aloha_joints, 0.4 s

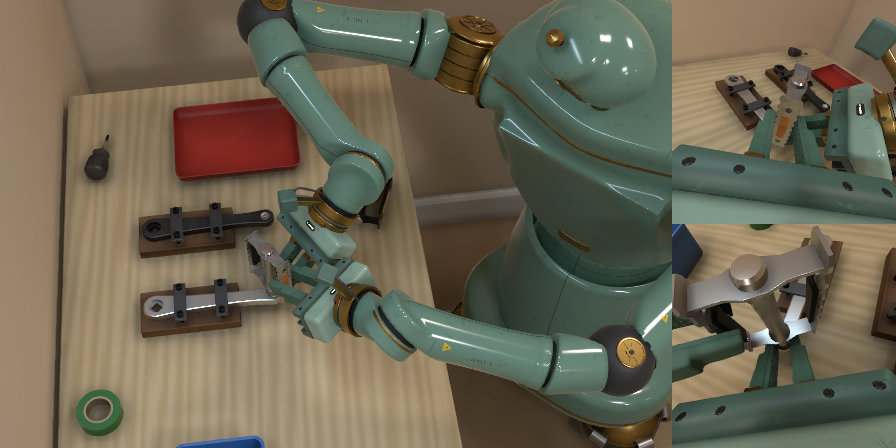R joints 141 53 -112 130 87 -98 125, 611 -255 847, 67 -20 -71, -27 -96 2, 15. L joints 108 -1 -73 63 129 -52 -27, 632 -223 907, -1 -93 -38, -100 0 0, 23. Torso joints 83. Camera 1229 376 2216, -44 -37 -81, -62 79 -2
[1.882, -0.023, -1.271, 1.107, 2.245, -0.900, -0.478, 0.21, 2.453, 0.933, -1.955, 2.261, 1.517, -1.718, 2.175, 0.14, 0.083]

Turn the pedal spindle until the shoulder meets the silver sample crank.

[1.896, -0.248, -1.118, 0.609, 2.500, -1.293, -0.753, 0.18, 2.541, 0.604, -2.103, 2.061, 1.848, -1.992, 2.802, 0.08, 0.083]
